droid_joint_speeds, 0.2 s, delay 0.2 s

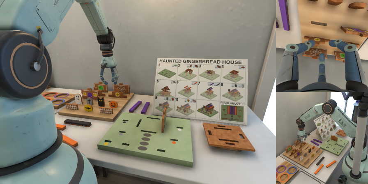R joints -9 37 85 -4 48 -57, 562 80 130, 4 -3 -100, 36 93 -1, 44, tips 0 -30 147, 26 15 147, -26 15 147. Torso joints 284. Base. Camera -217 -313 373, 90 26 -34, 27 -96 -2

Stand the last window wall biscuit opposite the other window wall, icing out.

[-0.27, 0.52, -1.00, -0.04, 0.43, 0.44, 0.69, 0.000, 0.000, 0.000, 0.000, 0.000, 0.000, 0.000, 0.000, 0.000, 0.000, 0.000, 0.000, 0.00]
